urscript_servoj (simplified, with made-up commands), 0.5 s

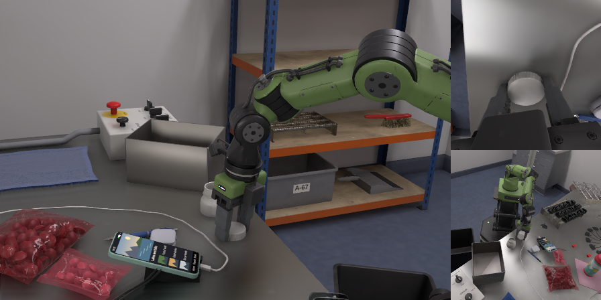R joints -23 63 -34 70 -33 39 -127, 551 84 765, 13 -5 -99, 35 94 0, 49. Torso joints 116. Camera 208 928 1271, 37 -86 -35, -91 -41 3
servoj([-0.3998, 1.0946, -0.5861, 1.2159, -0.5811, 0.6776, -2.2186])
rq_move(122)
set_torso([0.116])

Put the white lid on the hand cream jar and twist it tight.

servoj([-0.3663, 1.0577, -0.5763, 1.1673, -0.6059, 0.7518, -2.2151])
rq_move(149)
